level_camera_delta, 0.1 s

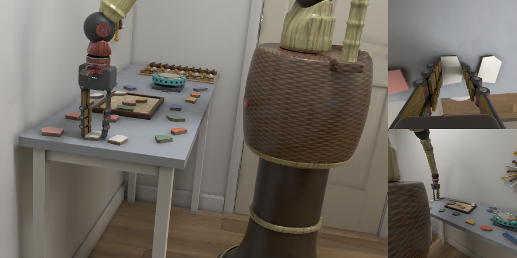R -230 431 1261, 0 100 -1, 99 0 -17, 39. Base. Camera 457, 3 30 95, 99 -10 0

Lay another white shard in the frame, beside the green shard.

R500479500501499501497 B500500500
